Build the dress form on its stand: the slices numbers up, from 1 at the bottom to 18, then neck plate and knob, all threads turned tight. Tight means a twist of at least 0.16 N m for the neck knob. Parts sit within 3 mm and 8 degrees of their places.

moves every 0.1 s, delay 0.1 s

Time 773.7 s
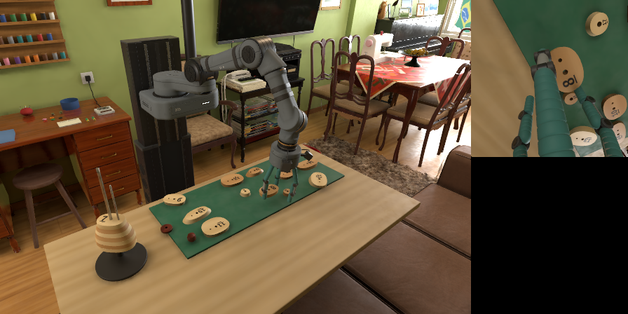C529 R534667472491599506414489550088e512545491

R457472479501477498500
R453470477500475499500
R452469476500474499500
R452469476500473499500e462474495
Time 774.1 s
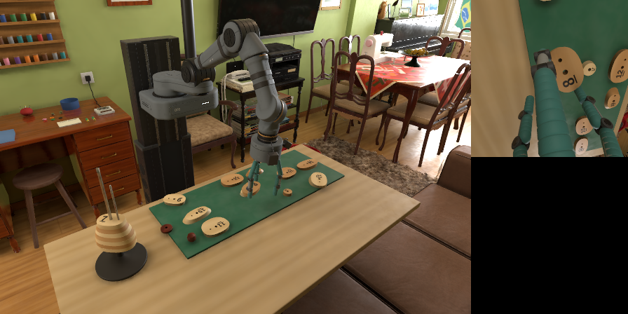C529 R515655461493600503402493516088e497531486

R452469476501473499500
R453468477500474499500
R452469478500474500500
R451469479500474500500
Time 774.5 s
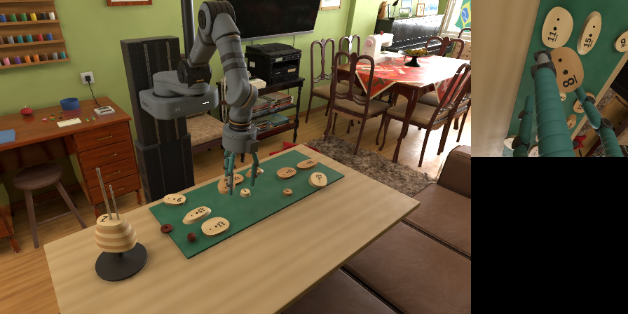C529 R495641450495600500403496476088e479520484

R451469479500473500500
R450469480499473500500
R450469481499473500500
R450469482499474500500
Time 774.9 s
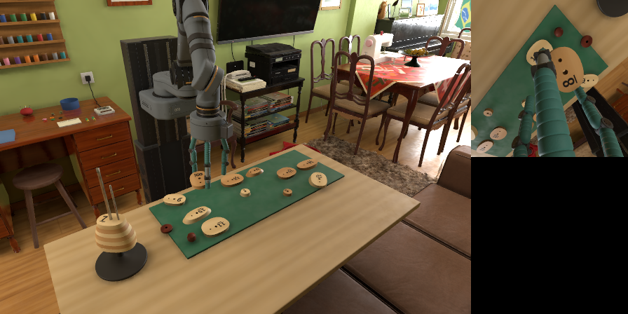C529 R473627440497600497421496439088e461513486

R450469483499474500500
R450469483499473501500
R450469484498473501500
R450469484498474501500
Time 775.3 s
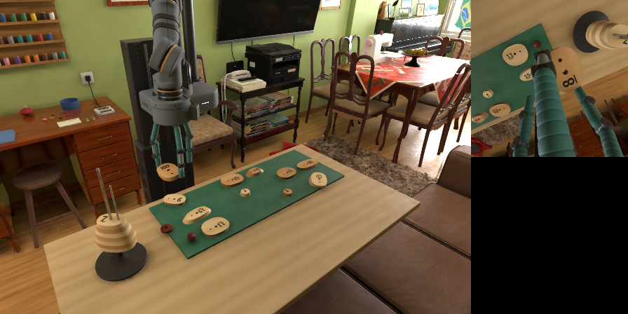C529 R451613432499600494452494412088e445509488

R449469484498474501500
R449470484498473501500
R449473483498473501500
R450479483498475502500
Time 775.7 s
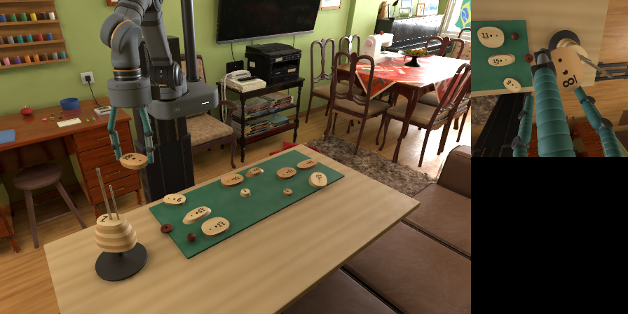C529 R429599424501600490491490401088e430508487

R457490484498479502500
R466501486498484501500
R480508490498490501500
R491511495499495501500
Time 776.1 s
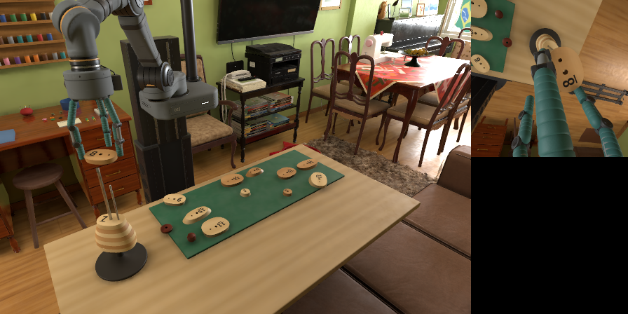C529 R412596417503599489519488403088e420511482

R498508499
hold
hold
hold
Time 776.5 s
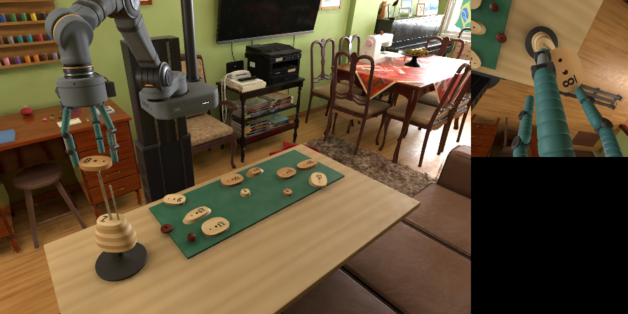C529 R411598416503599488522488403088e420512482

hold
R500503499
R500506499
R500508500
R500507500
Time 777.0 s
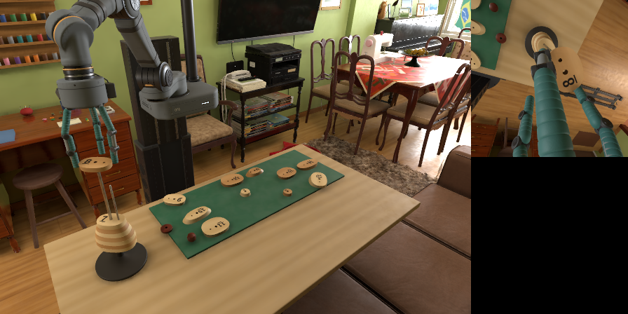C529 R411600416503599488522488403088e420512481

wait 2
R500500500
hold
R500501500
R500507500
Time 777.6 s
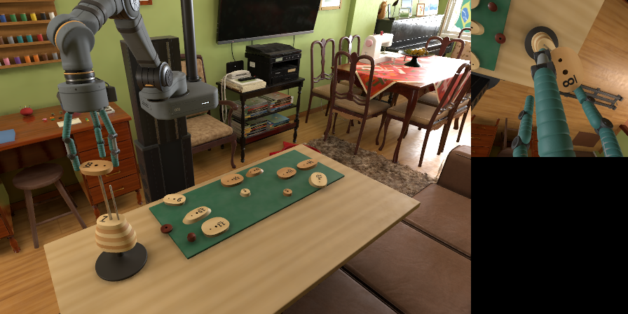C529 R411602416503599488522488403088e420512481

R500513500
R500519500
R500523500
R500525500
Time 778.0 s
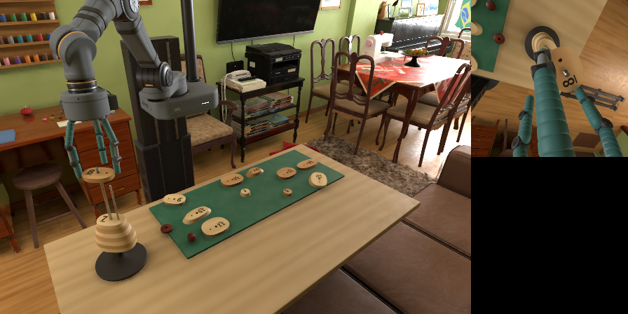C529 R411610416503599488522488403088e419514478

R500524500
R500520500
R500515500499499500500
R501510500494499499500
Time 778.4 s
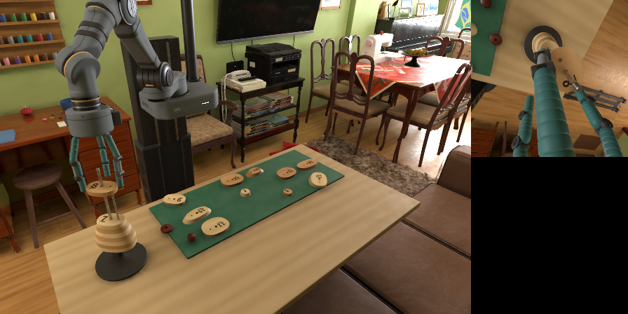C529 R411619416503599488522488403088e419516475

R501506499488500498500
R501503499486500497500
R500503498488500497500
R500502498493500499500
